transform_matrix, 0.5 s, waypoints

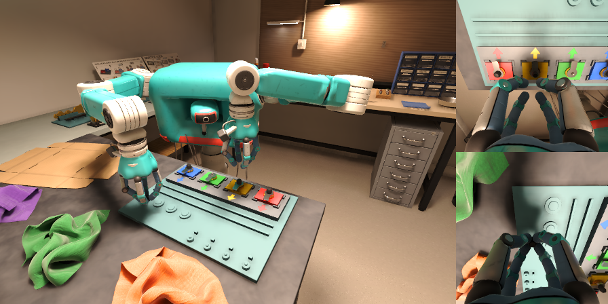R 553 1 863, 0 0 -100, -47 88 0, 10, tips 0 -10 122, 11 0 122, 0 13 123, -12 0 123. L 426 220 918, 0 -1 -100, 47 -88 1, 21, tips 0 18 123, 17 0 123, 0 -16 123, -17 0 123. Base. Camera 954 319 1221, -86 -22 -46, -23 97 -3
right matrix: -0.884 -0.467 -0.001 0.553 -0.467 0.884 0.003 0.001 -0.001 0.003 -1.000 0.863; gripper: 0.010; thumb: 0.000 -0.010 0.122; index: 0.011 0.000 0.122; middle: 0.000 0.013 0.123; ring: -0.012 0.000 0.123
left matrix: 0.882 0.471 0.005 0.426 0.471 -0.882 -0.006 0.220 0.001 0.008 -1.000 0.918; gripper: 0.021; thumb: 0.000 0.018 0.123; index: 0.017 0.000 0.123; middle: 0.000 -0.016 0.123; ring: -0.017 0.000 0.123
base: 0.000 0.000 0.000

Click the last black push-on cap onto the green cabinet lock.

right matrix: -0.884 -0.468 -0.002 0.476 -0.468 0.884 0.002 0.061 0.001 0.002 -1.000 0.873; gripper: 0.000; thumb: 0.000 -0.002 0.118; index: -0.002 0.000 0.115; middle: 0.000 0.001 0.116; ring: 0.001 0.000 0.115
left matrix: 0.886 0.464 0.003 0.479 0.464 -0.886 -0.006 0.297 0.000 0.007 -1.000 0.943; gripper: 0.025; thumb: 0.000 0.019 0.123; index: 0.020 0.000 0.123; middle: 0.000 -0.020 0.123; ring: -0.020 0.000 0.123
